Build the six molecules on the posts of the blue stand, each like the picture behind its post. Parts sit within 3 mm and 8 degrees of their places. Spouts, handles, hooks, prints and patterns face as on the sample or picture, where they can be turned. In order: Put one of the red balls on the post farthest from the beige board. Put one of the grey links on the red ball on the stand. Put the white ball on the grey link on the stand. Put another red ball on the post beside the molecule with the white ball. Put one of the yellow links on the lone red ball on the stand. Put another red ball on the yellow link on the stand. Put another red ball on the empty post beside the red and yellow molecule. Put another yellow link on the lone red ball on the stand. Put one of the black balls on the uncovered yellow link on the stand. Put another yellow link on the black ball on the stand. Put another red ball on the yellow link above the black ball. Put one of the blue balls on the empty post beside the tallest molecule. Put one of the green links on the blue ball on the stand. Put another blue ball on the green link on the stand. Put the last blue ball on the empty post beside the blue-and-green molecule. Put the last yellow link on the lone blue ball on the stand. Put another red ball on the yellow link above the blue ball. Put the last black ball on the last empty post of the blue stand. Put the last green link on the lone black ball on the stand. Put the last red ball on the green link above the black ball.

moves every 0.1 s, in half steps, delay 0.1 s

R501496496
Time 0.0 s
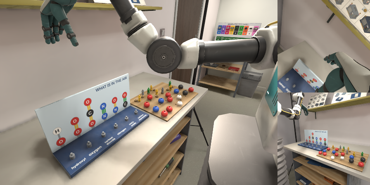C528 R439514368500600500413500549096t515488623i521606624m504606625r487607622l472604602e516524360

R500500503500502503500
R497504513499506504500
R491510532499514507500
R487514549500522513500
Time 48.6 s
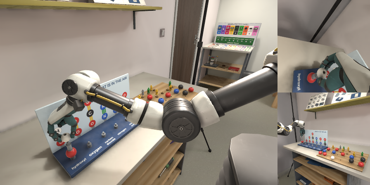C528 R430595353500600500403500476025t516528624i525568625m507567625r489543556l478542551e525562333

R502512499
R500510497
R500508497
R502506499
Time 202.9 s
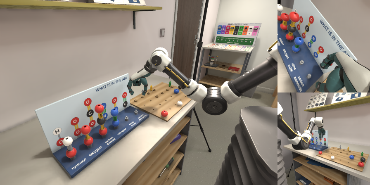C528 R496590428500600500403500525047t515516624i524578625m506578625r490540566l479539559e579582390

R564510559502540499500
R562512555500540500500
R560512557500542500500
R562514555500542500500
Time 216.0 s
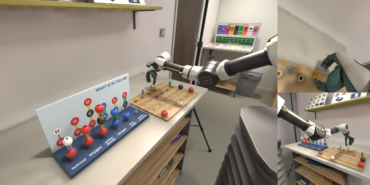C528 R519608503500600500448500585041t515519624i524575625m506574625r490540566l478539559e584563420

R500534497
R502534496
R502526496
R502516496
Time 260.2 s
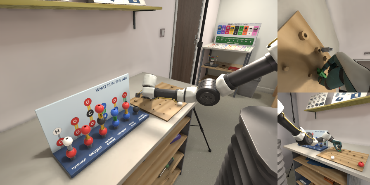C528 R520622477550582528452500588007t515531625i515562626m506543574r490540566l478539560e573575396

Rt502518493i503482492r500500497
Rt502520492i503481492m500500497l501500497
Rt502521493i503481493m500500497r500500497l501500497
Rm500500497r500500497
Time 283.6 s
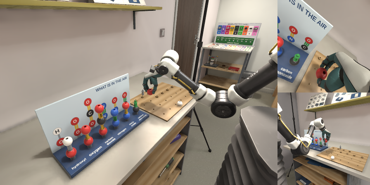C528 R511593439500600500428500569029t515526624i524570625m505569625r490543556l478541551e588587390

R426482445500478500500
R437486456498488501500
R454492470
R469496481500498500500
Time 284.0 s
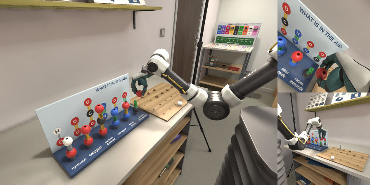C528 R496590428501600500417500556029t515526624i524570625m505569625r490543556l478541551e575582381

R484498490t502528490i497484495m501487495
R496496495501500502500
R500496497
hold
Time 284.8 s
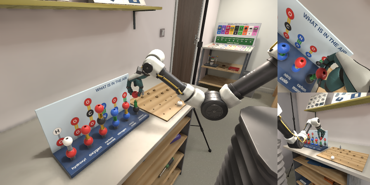C528 R491590426500600500417500555029t515526624i524570625m506569625r490543556l478541551e572581379

R502520499
R503518497
R502514496
R502510496
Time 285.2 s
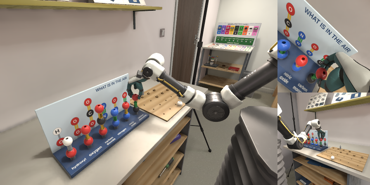C528 R491595427500600500417500555029t515526624i524570625m506569625r490543556l478541551e574582378

R500508497
R502508499
hold
hold
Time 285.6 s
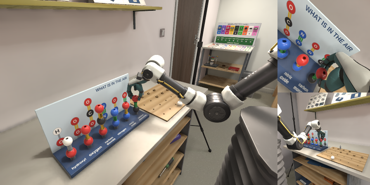C528 R491597426500600500417499555029t515525624i524570625m506569625r490543556l478541551e574583378

hold
R505510496
R505516496
R505522496
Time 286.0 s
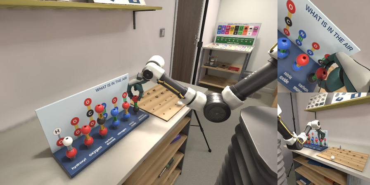C528 R491597427499600501417499555029t515525624i524570625m506569625r490543556l478541551e575583378

R503522495
R503520495
hold
R503510497
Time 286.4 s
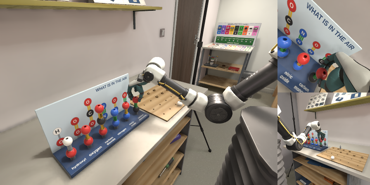C528 R492599426499600501417498555029t514525624i524570625m506569625r490543556l478541551e576583378

R502502499
R500500497
R500500497
hold
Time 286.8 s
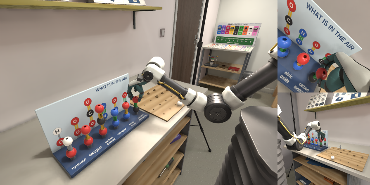C528 R492598426500600500417500555029t515525624i523570625m506569625r490543556l478541551e575583378

hold
Rt502515496i499492498m500494498
R502498496t500499500i500499500m500499500
Rt500498500i500502500m500502500
R502494496t500496500i500504500m500504500
R503486497t500490500i500511500m500511500r500499502l500499502
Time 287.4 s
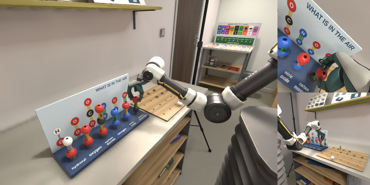C528 R492598426500600500417500555033t514523624i524571625m506570625r490543556l478541551e575583378

R503474497t500483500i500518500m500518500r500500504l500499504
R503464497t500487500i500511500m500512500r500499503l500499503
R510458497t500494500m500505500r500498506l501498503
R529456494i500499500r500498505l501498503
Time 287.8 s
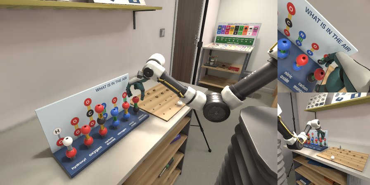C528 R492595426500600500417500555062t514509624i524586625m506586625r490542559l478540554e574582378

R549458490r500499505
R573458484r500500502
R586456481r500500502l500500502
R588456481
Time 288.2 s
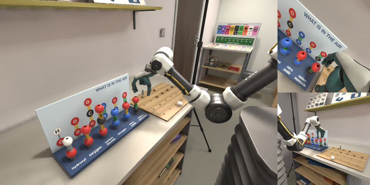C528 R502586424500600500417499555062t514508624i524586625m506585625r490540565l479538558e577584379

R584462482
R571470482l500501501
R560478484
R541486487t501500500
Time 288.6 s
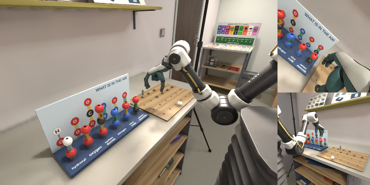C528 R517580421499600501417499555062t514508624i524586625m506585625r490540566l478539559e585588380

R529492489
hold
R506496495
hold
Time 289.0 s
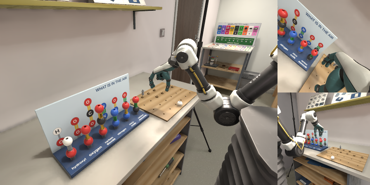C528 R522579420500600500417499555062t515508624i524586625m506585625r490540566l478539560e588590381

hold
hold
hold
hold
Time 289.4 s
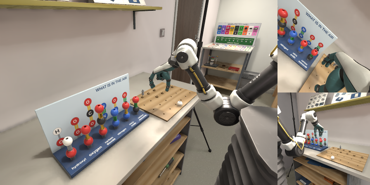C528 R523579420500600500417500555062t515508624i524586625m506585625r490540566l478539560e588590381

hold
hold
hold
hold
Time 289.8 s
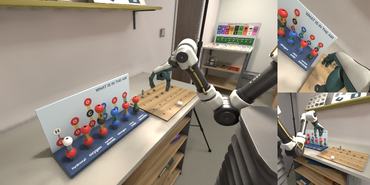C528 R523579420500600500417500555062t515508624i524586625m506585625r490540566l478539560e588590381

done
